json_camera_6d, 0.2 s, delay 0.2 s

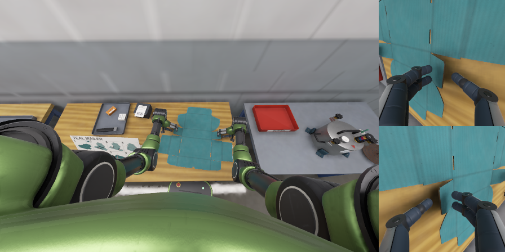R 254 75 1019, -55 33 77, -83 -35 -44, 37, tips 0 -27 145, 12 27 147, -12 27 147. L -128 32 1041, 55 45 71, -83 16 53, 37, tips 0 27 145, 12 -27 147, -12 -27 147. Base. Camera 983, 0 -46 -89
{"right": {"position": [0.254, 0.075, 1.019], "rotation": [-0.125, 0.879, -0.461, -0.828, -0.348, -0.440], "gripper": 0.037, "thumb": [0.000, -0.027, 0.145], "index": [0.012, 0.027, 0.147], "middle": [-0.012, 0.027, 0.147]}, "left": {"position": [-0.128, 0.032, 1.041], "rotation": [-0.125, 0.879, -0.460, -0.829, 0.163, 0.535], "gripper": 0.037, "thumb": [0.000, 0.027, 0.145], "index": [0.012, -0.027, 0.147], "middle": [-0.012, -0.027, 0.147]}, "base": [0.000, 0.000, 0.000]}

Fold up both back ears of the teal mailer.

{"right": {"position": [0.182, 0.052, 0.996], "rotation": [-0.125, 0.880, -0.458, -0.831, -0.345, -0.436], "gripper": 0.038, "thumb": [0.000, -0.028, 0.145], "index": [0.012, 0.027, 0.147], "middle": [-0.012, 0.027, 0.147]}, "left": {"position": [-0.056, 0.025, 1.010], "rotation": [-0.124, 0.880, -0.458, -0.832, 0.160, 0.532], "gripper": 0.038, "thumb": [0.000, 0.028, 0.145], "index": [0.012, -0.027, 0.147], "middle": [-0.012, -0.027, 0.147]}, "base": [0.000, 0.000, 0.000]}
